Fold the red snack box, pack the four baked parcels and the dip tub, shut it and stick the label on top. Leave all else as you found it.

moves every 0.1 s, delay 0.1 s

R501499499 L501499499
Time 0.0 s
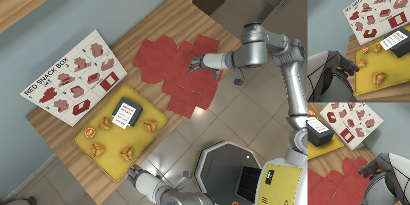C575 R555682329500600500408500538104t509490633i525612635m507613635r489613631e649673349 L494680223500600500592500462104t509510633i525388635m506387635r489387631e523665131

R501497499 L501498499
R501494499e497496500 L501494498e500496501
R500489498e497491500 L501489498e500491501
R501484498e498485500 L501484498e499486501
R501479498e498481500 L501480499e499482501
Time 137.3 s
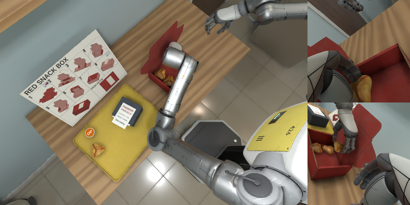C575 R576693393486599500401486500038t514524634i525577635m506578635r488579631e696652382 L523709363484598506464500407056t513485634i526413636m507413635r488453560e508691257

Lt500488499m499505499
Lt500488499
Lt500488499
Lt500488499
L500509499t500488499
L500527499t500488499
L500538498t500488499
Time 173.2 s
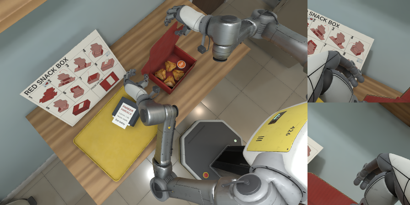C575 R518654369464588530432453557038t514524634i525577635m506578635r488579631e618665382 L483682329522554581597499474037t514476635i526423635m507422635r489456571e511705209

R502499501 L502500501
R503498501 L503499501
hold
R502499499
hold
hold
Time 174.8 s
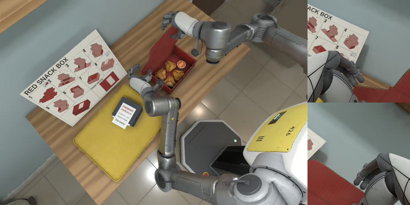C575 R515665372464588530432453557036t514525634i525577635m506577635r488578631e621670380 L486688338522555581597500474035t514474635i526424635m507423635r489456571e516709217

Rt501505500i500496500m500496500r500495500 Lt501495500i500505500m500505500
Rt501504500i500496500m500496500r500495500 Lt501495500i500505500m500505500
Rt501504500i500496500m500496500r500495500 Lt501496500i500505500m500505500
Rt501504500i500496500m500496500r500495500 Lt501495500i500505500m500505500
Rt501504500i500496500m500496500r500495500 Lt501495500i500505500m500505500
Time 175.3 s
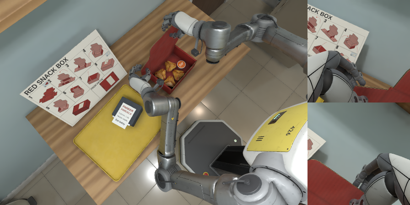C575 R515665372464588530432453557021t516533634i525570635m506571635r488569631e621670380 L486688338522555581597500474018t516466634i526432635m507432635r489456571e516709217

Rt501504500i500496500m500496500r500495500 Lt501495500i500505500m500505500
Rt501504500i500496500m500496500r500495500 Lt501495500i500506500m500505500
Rt501504500i500496500m500496500r500495500 Lt501495500i499506500m500505500
Rt501504500i500495500m500496500r500495500 Lt501495500i499506500m500506500
Rt501504500i500495500m500496500r500495500 Lt500499500m500501500
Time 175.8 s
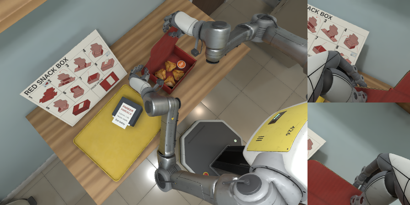C575 R515665372464588530432453557009t517539634i525564635m506564635r488562631e621670380 L486688338522555581597500474004t517459635i526441636m507438636r489456571e516709217

Rt501504500i500495500m500496500r501500500 L501499500t501492497i499503498m499504497r500500499
Rt500499500i500495500m500496500r500501499 Lt502484493i499506496m499508495r500500497
Ri500495500m500495500 Lt502478491i498508496m499511494
Ri500500499m500495500 Lt502480492r500500497
Rt501505499i499497499m500500499 Lt502481492r500500497
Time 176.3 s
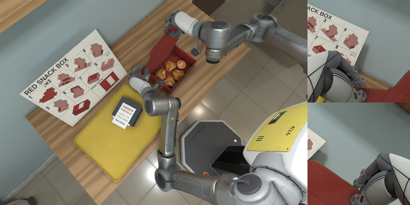C575 R515665372464588530432453557003t517539635i525558636m506558636r488561631e621670380 L486689338522555581596500474000t517457634i525443634m507439635r489456568e516709217

Rt502514496i498493498m500500499 Lt501481492r500500497
Rt502521493i498489496m500497498r500499500 Lt501481492r500500497
R503499499501500501500t502521492i497487494m500494497r500498499 Lt501481492r500499497
R508501495504500505500t502520492i497486494m500493497 Lt501481492r500499497
R513503490508500509500t502519492 Lt501481492r500499497
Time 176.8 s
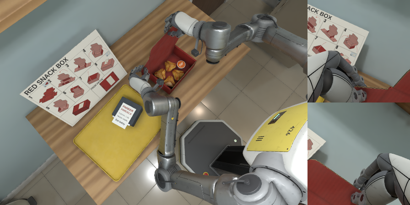C575 R516665372463588531433452556000t517543634i524558636m506559635r488561631e621671380 L486688338522555581596500474000t517457634i525443635m507440635r489456563e516709217

R516506487510500512500t501519493 Lt501481492r500499498
R516509487511501514500t501519492i498485494 Lt501481492i499507497
R515512488511500514500t501518493e524523492 Lt501480492i499506497r500498499
R514516489512500514500t501518493e525522492 Lt501480492i499505498
R512520491512500513500t501517493m499493496 Lt501480492
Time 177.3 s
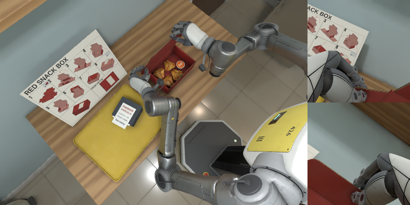C575 R522667366446570546447429545000t518545633i526559636m507559635r488561630e631681377 L486689338522555581596500474000t517458634i525445634m507439635r489454561e516709217

R510524493511500513500t501516493m499492496 Lt501480492
R507526496511500513500t501517493i496485494m500493497r500499500 Lt501480492
R505527498511500513500t502518492 Lt501480492
R502526500511500513500t502518492e515512492 Lt500480492
R500526501511500513500t502519492e509508494 Lt500481492
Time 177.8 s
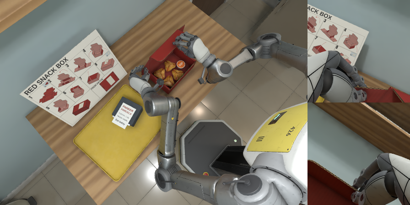C575 R526676363432544558467410529000t518545633i526559636m507559635r488560630e642692371 L486689338522555581596500474000t517457634i525444635m507440635r489453560e516709217

R497525504512500513500t502519492m499494497r500499500 Lt500481492
R494524506511500512500t502515494i498490496m499495498 Lt500481492i498507497
R493522506510500511500t501506498i499497499m500498499 Lt500481492
R497517503508500509500t500501500i499500500m500499500r500501500 Lt500482493
R512503491503499502500t500501500i499500500m500499500r500502500 Lt500482493
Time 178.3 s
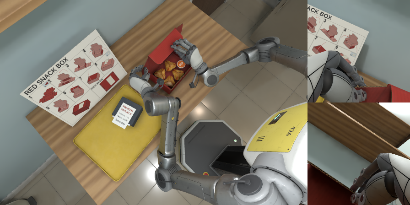C575 R524685365425514564489401510003t517542634i526561637m507562636r488559630e643695368 L486688339522555581597500474000t517456633i525443635m506441635r489453560e516709217

R527489479496499495500t500501499i500499499m500498499r500502500e521503500 Lt500482493
R535484483490498492500i500499499m500499499r500502500e531499504 Lt500481492i499507497
R534486495487496493500t500497499i500501499m500502499r500504500e534493508 Lt499481492
R529490509485494494500t499493500i500507499m500506499r500507500 Lt499481492
R524494518484493495500t498489501i500510500m500509500r500510501 Lt499482492
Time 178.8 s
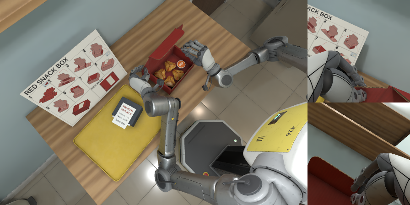C575 R537682360424528558481404521005t517541633i525562636m507563635r488564630e654695369 L486688338522555581596500474000t517456634i525443635m506440635r489453560e516709217

R521496521484492496500t498488501i500511500m500510500r500512501 Lt499482492
R520496521484492496500t498488500i499510500m500511500r500512501e535472517 Lt499482493
R520496521484493496500i499507500e534468517 Lt499482493
R520496522484493496500r500503500e534465515 Lt499482493
R520497522484493496500m499501500r500499500e535463512 Lt499482492
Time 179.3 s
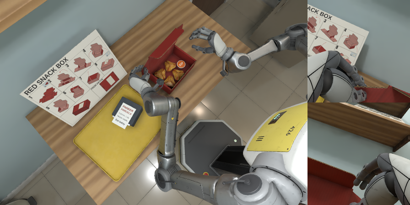C575 R547681370420549536469416545036t514525634i525577636m507578635r488580632e673682377 L486688338522555581596500474000t517457633i525443635m506440635r489453560e516709217

R520497522484493495500 Lt499482492
R519497521484493495500 Lt498482493
R517497521484493496500 Lt498482493
R514498521484494497500 Lt498482493
R510498521483496497500e515470504 Lt498482493
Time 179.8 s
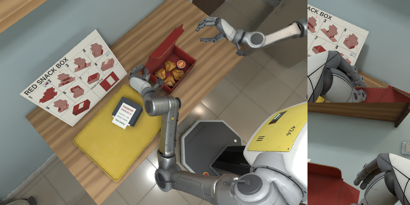C575 R556680381422561509456435562038t514524634i524578636m506578635r488578632e690663381 L486688338522555581596500474000t517457633i525443635m506440635r489453560e516709217

R504498520482498497500 Lt498482492
R500499520482499497500 Lt498482492
R495499518482500498500 Lt498482492
R492499517483501498500 Lt498482493
R488500516483502498500 Lt498482493
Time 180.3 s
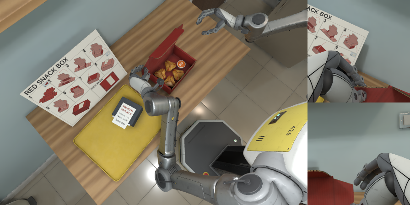C575 R557681391424563485451460578038t514524634i524578636m506578635r488578632e694651383 L486688339522555581597500474000t517457633i525443635m506440635r489453560e516709217

R486501516483503498500 Lt498482493
R484500514483504499500 Lt498482493
R483500514483505499500 Lt497482493
R483500514483505498500e477487511 Lt497482493
R484500513484504498500e479486510 Lt497482492
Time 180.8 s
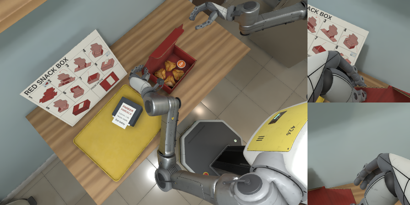C575 R549681399424558470455488589038t514524634i524578636m506578635r488578632e687647388 L486688339522555581597500474000t517457633i525443635m506440635r489453560e516709217

R490500509490503499500e487492506 Lt497482492
Lt497482493
Lt497482493
R501498498 Lt497482493
R500499498500500500500 Lt497482493
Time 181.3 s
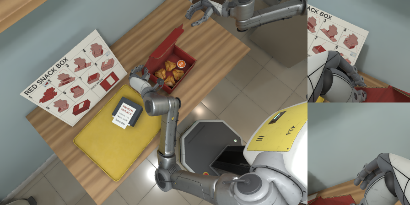C575 R545682402424555465458500591038t514524634i524578636m506578635r488578632e681643390 L486688339522555581596500474000t517457633i525443635m506440635r489453560e516709217

Lt497482493
R500499499 L499499498t497482493i499506498
L498499497t497482493
Lt496482492
Lt496482493i498507497
Lt496482493
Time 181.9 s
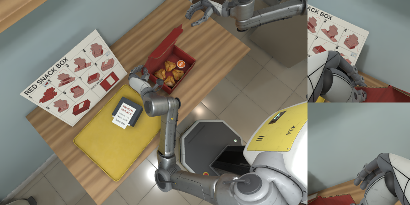C575 R545682402424555465458500591038t514524634i524578636m506578635r488578632e681643390 L486688338522555581596500474000t517457633i526443635m506440635r489453560e516709217

Lt496482493
R497501497 Lt496482492
R490505495 Lt496482492
R484508494500499499500 Lt496482492
R481510494 Lt496482493
R481510494 Lt496482493
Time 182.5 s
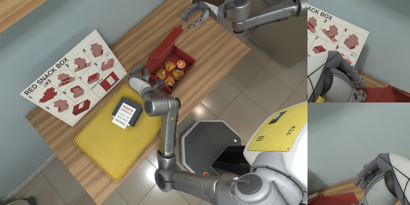C575 R540684400425555464457500590038t514524634i524578636m506578635r488578632e678646391 L486688338522555581597500474000t517457633i525443635m506440635r489453560e516709217

R482509493499500500500 Lt496482493
R486507495 Lt496482492
R493503497 Lt495482492
R498500498 Lt495482492
Lt495482493
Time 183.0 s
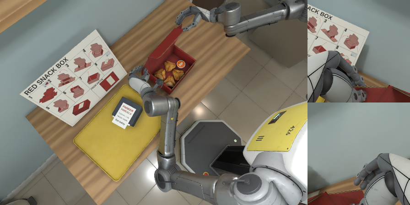C575 R533688399425555463457502590038t514524634i524578636m506578635r488578632e670651392 L486688338522555581596500474000t517457633i525443635m506440635r489453560e516709217

Rt500502501i500496500m500498501r500496500 Lt495482493
Rt501504501i500494500m500496501r500494500 Lt495482493
Rt501505500i500494500m500495500r500494500 Lt495482493
Rt501506500i500494500m500494500r500494500 Lt495482493
Rt501505500i500494500m500494500r500494500 Lt495482493
Rt501504500i500494500m500495500r500494500 Lt495482492
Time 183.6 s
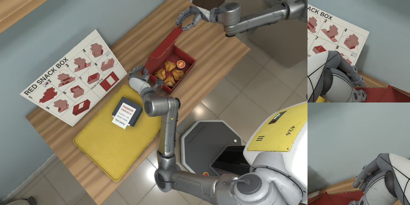C575 R533688399425555463457501590024t515530634i525570636m506572636r488570632e670651392 L486688338522555581596500474000t517457633i525443635m506441635r489453560e516709217

Rt501505500i500494500m500494500r500494500 Lt495482492
Rt501505500i500494500m500494500r500494500 Lt494482492
Rt501505500i500494500m500494500r500494500 Lt494482493
Rt501505500i500493500m500494500r500494500 Lt494482493
Rt501505500i500494500m500494500r500499499 Lt494482493
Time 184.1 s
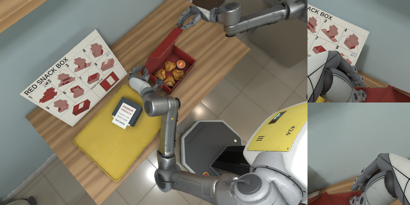C575 R533688399425555463457501590008t516537635i525560636m506562636r488561632e670651392 L486688338522555581596500474000t517457633i525443635m506441635r489453560e516709217

Rt500500499m500494499 Lt494482493
Rt500505499i500496499m500499499r500498499 Lt494482493
Rt501512496i499493497m500498498r500498499 Lt494482493
Rt501514496 Lt494482492
Rt501514495i498494497m500497498r500498499 Lt494482492
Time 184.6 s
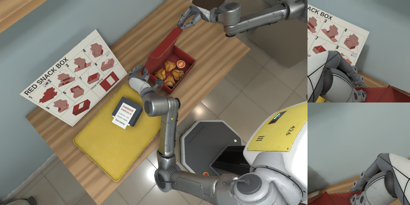C575 R533688399425555463457501590001t517540634i525554635m506559635r488560631e670651392 L486688338522555581596500474000t517457633i525443635m506441635r489453560e516709217

R503499496501501500500t501515495i498493497m500496498 L504499497500496500500t494482492
R509498490501504500500t501517494i498491496m500495498 L510499493500490500500t493482493
R514499485501509501500t502519493i498490495e508512495 L517499490500484500500t493482493
R514499483500514501500t502519492i498489495m500494497r501497499e504515495 L520499492500481500500t493482493i499506498
R510499481500517501500t501519492 L522499496500480500500t493482493
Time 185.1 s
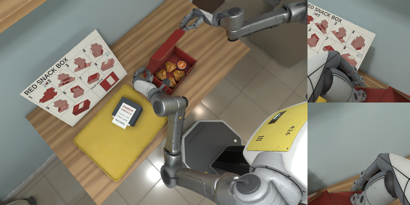C575 R537688395422555471465500594000t517541634i525554635m507559635r488560631e673653390 L489688335509555583599500489000t517457633i525443635m506440635r489453560e523713220

R505499479500519500500t501518493 L522499500500480500500t493482493e532511530
R501499476500519501500t501518493i496489495e480536490 L524500503500480500500t493483493m500511494e519503527
R499500474500518501500t501518493m499495498e474543487 L526502506501480500500t492484493i498508497m500510495e509499526
R498501473500517501500t501518493e469545484 L527503506502482501500t492484493i498509496m499507497e514500525
R497502472500517502500t501517493i497487494e465547479 L527507504503485502500t493483493i498510496m499505498e522504519
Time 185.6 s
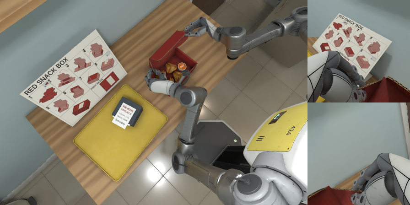C575 R540688387416555498497499600000t517542633i525556635m506557634r489559630e668667386 L499689335478554581597501525000t517456633i526441636m507443633r489453560e535717232

R498504472501516503500t501517494m500497499e466550473 L527511501503489503500t493482493e523506508
R500507472503512503500t501517493e474549468 L524515497504494504500t493482493i498509497
R503510474504508504500t501518493i498487495e488541470 L522519494504498505500t493482492
R507513479504504505500t501519492m500500499e503531474 L519522491504500505500t493481492
R509516483504500506500t501520492m500501500e514527475 L516525491503501505500t493482492
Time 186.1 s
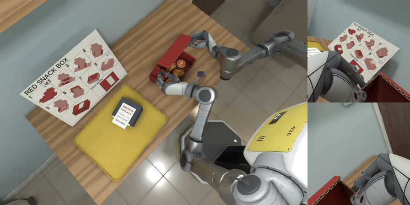C575 R542692376415549519520496598000t517541634i525558636m506555634r489558630e656690373 L510693333461545581591505541000t517457634i526439636m507442634r489453560e545720233

R511518485504499506500t501519493e520527473 L514527492503502505500t493482493i498511496
R510520486504499505500t501518493m500497499e522526470 L512528493503503505500t493483493i498512496
R509521488505498505500t501517494e523523469 L509530493503505505500t493483493
R508522489505497505500t501518493e524520470 L506526495502505504500t493482493
R507523491505496505500t501518493e525516472 L502517498500504502500t493481493m499505498
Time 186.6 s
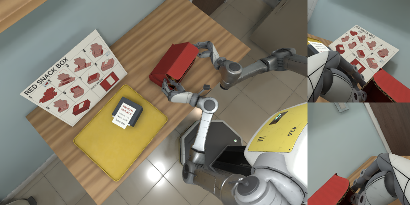C575 R548701371411539523521491597000t517541634i526558636m506555634r489558630e666703359 L516704328459534585591512539002t517458634i527438636m507442634r489453560e548723219

R505520494504496504500t501519493m500498499e521511478 Lt493481492
R502512496t501519492e511505489 L500504501t493481492i496515494
Rt501519492e504501497 Lt493481492i496513495
R498503497500498499500t501519493i496484493 Lt493481492
Rt501519493 Lt493480492i496514495
